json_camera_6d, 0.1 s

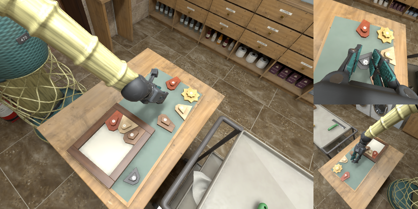R 13 -47 700, 36 2 93, 74 60 -30, 31. Camera 676, 7 -52 -85
{"arm": {"position": [0.013, -0.047, 0.700], "rotation": [0.564, -0.802, -0.198, 0.745, 0.598, -0.297], "gripper": 0.031}}

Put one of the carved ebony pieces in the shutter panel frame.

{"arm": {"position": [0.002, -0.031, 0.690], "rotation": [0.650, -0.724, -0.231, 0.632, 0.684, -0.365], "gripper": 0.022}}
